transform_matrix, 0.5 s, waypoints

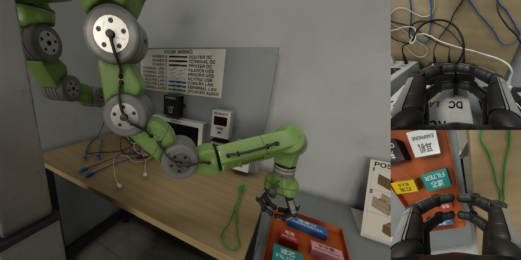R 337 -574 923, 5 0 -100, 17 99 0, 3, tips 19 -9 131, 18 10 130, -18 9 131, -18 -9 130. L 596 375 1046, 2 0 -100, -1 100 0, 0, tips 19 6 130, 18 -6 131, -18 -10 130, -18 11 130. Base. Camera -247 -581 1336, 85 45 -28, 49 -87 6
right matrix: -0.984 0.171 0.048 0.337 0.171 0.985 -0.005 -0.574 -0.048 0.004 -0.999 0.923; gripper: 0.003; thumb: 0.019 -0.009 0.131; index: 0.018 0.010 0.130; middle: -0.018 0.009 0.131; ring: -0.018 -0.009 0.130
left matrix: -1.000 -0.007 0.024 0.596 -0.007 1.000 0.003 0.375 -0.024 0.002 -1.000 1.046; gripper: 0.000; thumb: 0.019 0.006 0.130; index: 0.018 -0.006 0.131; middle: -0.018 -0.010 0.130; ring: -0.018 0.011 0.130
base: 0.000 0.000 0.000

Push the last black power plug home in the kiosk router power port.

right matrix: -0.984 0.171 0.046 0.339 0.171 0.985 -0.004 -0.574 -0.046 0.004 -0.999 0.922; thumb: 0.019 -0.010 0.130; middle: -0.018 0.008 0.130; ring: -0.018 -0.009 0.129
left matrix: -1.000 -0.005 0.024 0.609 -0.005 1.000 0.004 0.375 -0.024 0.004 -1.000 1.048; thumb: 0.019 -0.014 0.113; index: 0.018 0.025 0.103; middle: -0.018 0.020 0.105; ring: -0.018 -0.019 0.105
base: 0.000 0.000 -0.001
